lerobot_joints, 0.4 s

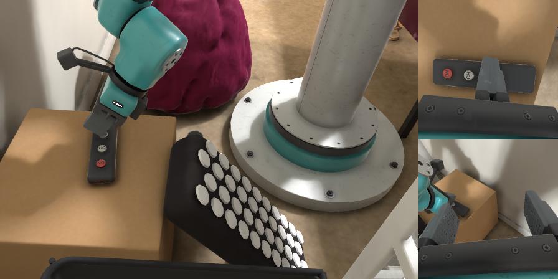R joints 16 88 122 -18 -100 147, 511 -201 552, 95 15 -27, 17 -98 5, 94. L joints -8 105 63 29 -25 117, 663 -14 379, 58 -16 -80, -50 -84 -19, 0. Camera 786 485 852, -42 -56 -72, -83 55 6
{"right_j1.pos": 15.6, "right_j2.pos": 87.6, "right_j3.pos": 121.7, "right_j4.pos": -17.7, "right_j5.pos": -100.3, "right_j6.pos": 147.0, "right_grip.pos": 100, "left_j1.pos": -8.4, "left_j2.pos": 104.5, "left_j3.pos": 62.7, "left_j4.pos": 29.4, "left_j5.pos": -24.8, "left_j6.pos": 116.9, "left_grip.pos": 0}

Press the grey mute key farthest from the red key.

{"right_j1.pos": 15.6, "right_j2.pos": 87.6, "right_j3.pos": 121.7, "right_j4.pos": -17.7, "right_j5.pos": -100.3, "right_j6.pos": 147.0, "right_grip.pos": 100, "left_j1.pos": -8.3, "left_j2.pos": 104.9, "left_j3.pos": 62.4, "left_j4.pos": 29.2, "left_j5.pos": -24.8, "left_j6.pos": 117.0, "left_grip.pos": 0}
